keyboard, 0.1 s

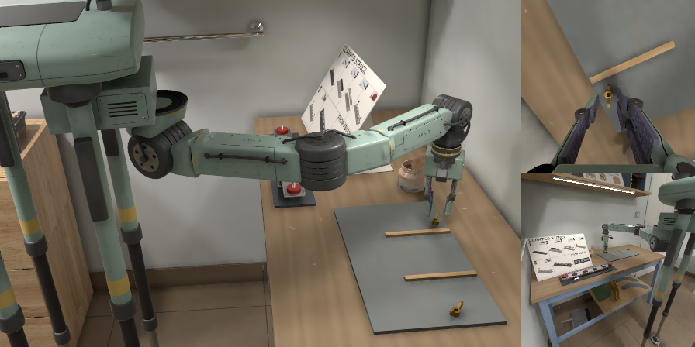R 398 750 1141, 0 100 0, -94 0 35, 30. Base. Camera 809, -2 49 87, 100 4 0

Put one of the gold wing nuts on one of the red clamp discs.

> f5
